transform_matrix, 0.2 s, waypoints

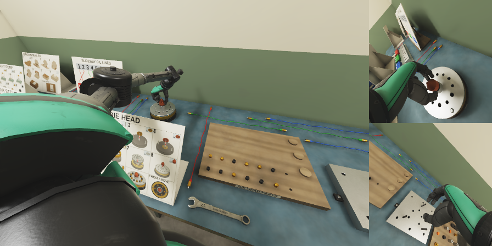R 602 -301 307, 1 0 -100, 87 50 1, 31, tips 15 23 124, 24 70 125, 6 70 125, -10 40 66, -21 39 60. L 492 655 106, 1 1 -100, 22 -97 -1, 38, tips 15 -21 124, 24 -74 126, 7 -74 125, -10 -41 66, -22 -39 60. Base. Head 43 40. Camera 72 58 557, 54 52 -66, 69 -73 -2
right matrix: -0.496 0.868 0.011 0.602 0.868 0.496 -0.001 -0.301 -0.006 0.009 -1.000 0.307; gripper: 0.031; thumb: 0.015 0.023 0.124; index: 0.024 0.070 0.125; middle: 0.006 0.070 0.125; ring: -0.010 0.040 0.066; little: -0.021 0.039 0.060
left matrix: 0.975 0.222 0.006 0.492 0.222 -0.975 0.014 0.655 0.009 -0.012 -1.000 0.106; gripper: 0.038; thumb: 0.015 -0.021 0.124; index: 0.024 -0.074 0.126; middle: 0.007 -0.074 0.125; ring: -0.010 -0.041 0.066; little: -0.022 -0.039 0.060
base: 0.000 0.000 0.000
head: 0.758 0.705

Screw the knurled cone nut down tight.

right matrix: -0.496 0.868 0.011 0.602 0.868 0.496 0.000 -0.301 -0.005 0.009 -1.000 0.307
left matrix: 0.931 0.364 -0.002 0.491 0.364 -0.931 0.008 0.652 0.001 -0.008 -1.000 0.104; little: -0.021 -0.039 0.060
